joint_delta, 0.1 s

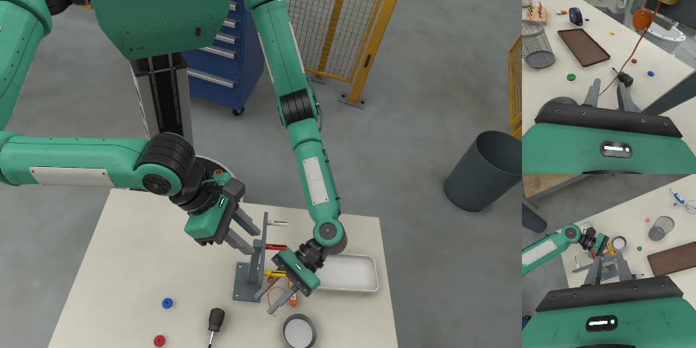R joints 73 29 -68 91 -110 62 8, 719 -23 1177, 41 51 -75, 77 -64 -2, 28. L joints 42 7 -28 48 88 -58 100, 770 12 939, 28 -88 -40, -95 -30 0, 32. Torso joints 796. Base. Camera 975 -173 1752, -53 31 -79, 41 91 9

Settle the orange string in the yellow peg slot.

L498502500506499500503500 B500500500
